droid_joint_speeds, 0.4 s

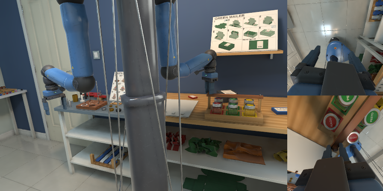R joints 78 -4 109 0 -106 12, 151 -536 955, 0 0 -100, -100 0 0, 27. L joints 31 -7 111 0 -104 0, 345 375 945, 0 0 -100, 52 -86 0, 94. Torso joints 830. Base. Camera -855 252 1284, 91 -32 -26, -34 -94 -7

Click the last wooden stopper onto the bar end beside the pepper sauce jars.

[-0.02, 0.00, 0.03, 0.00, -0.03, 0.02, 0.71, 0.00, 0.00, 0.00, 0.00, 0.00, 0.00, 0.00, 0.000, 0.000, 0.000, 0.000]
